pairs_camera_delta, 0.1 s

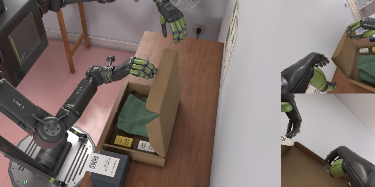R 39 -74 1079, 94 35 4, 26 -61 -75, 8, tips 15 43 122, 22 64 126, 4 67 126, -12 58 122, -27 61 109. L 124 -232 1204, 15 83 54, -49 -41 77, 66, tips 15 -6 124, 21 -87 125, 3 -87 125, -12 -88 122, -28 -90 109. Base. Camera 1041, 0 -68 -73

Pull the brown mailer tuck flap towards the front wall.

R: position x=+2 y=+6 z=+6 rotation rx=-0.6 ry=+2.5 rz=-2.4 grip=-8 thumb thumb_x=+3 thumb_y=+18 thumb_z=-8 index index_x=-1 index_y=-13 index_z=-5 middle middle_x=+1 middle_y=-10 middle_z=-4 ring ring_x=+0 ring_y=+0 ring_z=+0 little little_x=+0 little_y=+0 little_z=+0 | L: position x=+1 y=+0 z=+0 grip=-1 thumb thumb_x=+0 thumb_y=-1 thumb_z=+0 index index_x=+0 index_y=+1 index_z=+0 middle middle_x=+0 middle_y=+0 middle_z=+0 ring ring_x=+0 ring_y=+1 ring_z=+0 little little_x=+0 little_y=+1 little_z=+0 | base forward=+0 left=+0 turn_left=+0.0
